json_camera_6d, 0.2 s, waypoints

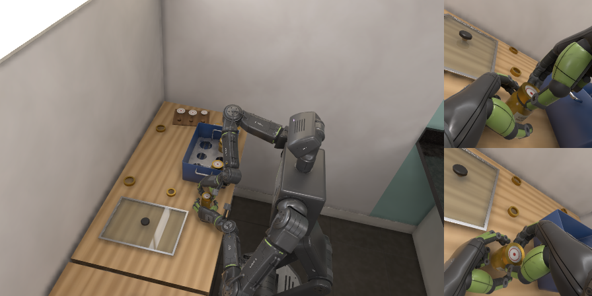R -70 225 1597, -9 73 68, -84 -42 34, 39, tips 18 19 124, 22 75 125, 7 73 125, -10 43 56, -22 42 51. L -74 260 1629, -3 -38 92, 100 6 6, 66, tips 15 -6 124, 24 -87 125, 6 -87 125, -10 -41 63, -21 -40 57. Base. Camera 1348, 9 -73 -68
{"right": {"position": [-0.070, 0.225, 1.597], "rotation": [-0.534, 0.542, -0.649, -0.841, -0.420, 0.342], "gripper": 0.039, "thumb": [0.018, 0.019, 0.124], "index": [0.022, 0.075, 0.125], "middle": [0.007, 0.073, 0.125], "ring": [-0.010, 0.043, 0.056], "little": [-0.022, 0.042, 0.051]}, "left": {"position": [-0.074, 0.260, 1.629], "rotation": [0.077, -0.921, -0.382, 0.997, 0.059, 0.059], "gripper": 0.066, "thumb": [0.015, -0.006, 0.124], "index": [0.024, -0.087, 0.125], "middle": [0.006, -0.087, 0.125], "ring": [-0.010, -0.041, 0.063], "little": [-0.021, -0.040, 0.057]}, "base": [0.000, 0.000, 0.000]}

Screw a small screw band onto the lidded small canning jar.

{"right": {"position": [-0.069, 0.216, 1.590], "rotation": [-0.095, 0.672, -0.734, -0.992, -0.130, 0.009], "gripper": 0.024, "thumb": [0.019, 0.050, 0.115], "index": [0.021, 0.058, 0.121], "middle": [0.006, 0.060, 0.121], "ring": [-0.011, 0.043, 0.055], "little": [-0.021, 0.041, 0.052]}, "left": {"position": [-0.074, 0.256, 1.624], "rotation": [0.077, -0.905, -0.418, 0.997, 0.058, 0.059], "gripper": 0.065, "thumb": [0.015, -0.007, 0.124], "index": [0.024, -0.087, 0.125], "middle": [0.006, -0.087, 0.125], "ring": [-0.010, -0.041, 0.065], "little": [-0.021, -0.040, 0.058]}, "base": [0.000, 0.000, 0.000]}
